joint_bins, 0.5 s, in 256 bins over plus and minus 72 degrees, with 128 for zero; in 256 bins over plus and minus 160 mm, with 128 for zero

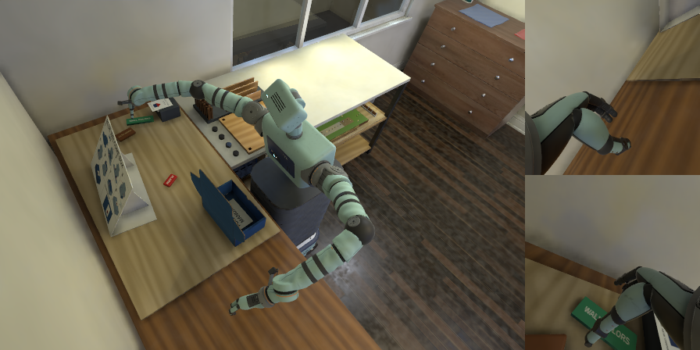R joints 64 85 -59 46 85 -81 122, 510 -758 889, 26 -8 -96, -30 -95 0, 60, tips 12 -10 103, 13 89 104, 5 37 63. L joints -49 132 39 87 159 -18 -34, 600 397 931, 20 -7 -98, -92 34 -21, 40, tips 13 -13 105, 18 -66 105, 4 -65 105. Torso joints 168. Base. Camera 791 614 2050, -42 -45 -79, -80 59 9

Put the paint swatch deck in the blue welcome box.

115 134 126 145 127 135 143 152 128 132 128 128 121 128 128 127 128 128 128 128 128 128 128 128 127 128 128 128 128 128 128 128 128 128 128 128 128 128
